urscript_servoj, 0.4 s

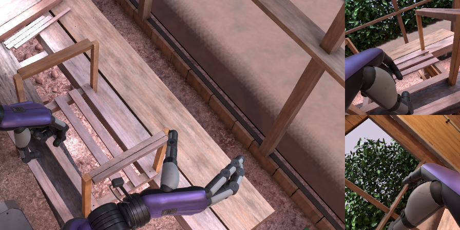R joints 3 -3 7 136 0 -45 85, 763 -370 507, 86 50 -1, 50 -86 4, 168, tips 26 -19 216, 37 182 218, 7 183 219, -22 184 213, -49 181 180. L joints 71 30 -113 140 7 -91 124, 467 42 164, 10 -30 -95, -99 -3 -10, 27, tips 29 -45 196, 29 -119 198, 11 -76 130, -17 -70 115, -38 -68 104. Torso joints 534. Camera 176 -742 1644, 42 37 -83, 79 -59 13
servoj([0.0470, -0.0459, 0.1209, 2.3664, 0.0069, -0.7827, 1.4833]) # right
rq_move(0) # right
set_thumb([0.026, -0.019, 0.216]) # right
set_index([0.037, 0.182, 0.218]) # right
set_middle([0.007, 0.183, 0.219]) # right
set_ring([-0.022, 0.184, 0.213]) # right
set_little([-0.049, 0.181, 0.180]) # right
servoj([1.2329, 0.5303, -1.9708, 2.4411, 0.1193, -1.5862, 2.1655]) # left
rq_move(214) # left
set_thumb([0.029, -0.045, 0.196]) # left
set_index([0.029, -0.119, 0.198]) # left
set_middle([0.011, -0.076, 0.130]) # left
set_ring([-0.017, -0.070, 0.115]) # left
set_little([-0.038, -0.068, 0.104]) # left
set_torso([0.534])

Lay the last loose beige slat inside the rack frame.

servoj([0.0456, -0.0499, 0.1204, 2.3657, 0.0023, -0.7784, 1.4833]) # right
set_thumb([0.026, -0.018, 0.216]) # right
servoj([1.0503, 0.5966, -2.0640, 2.3624, -0.1884, -1.4502, 2.2573]) # left
rq_move(215) # left
set_index([0.028, -0.119, 0.198]) # left
set_middle([0.011, -0.077, 0.130]) # left
set_ring([-0.017, -0.071, 0.116]) # left
set_little([-0.038, -0.069, 0.103]) # left
set_torso([0.535])
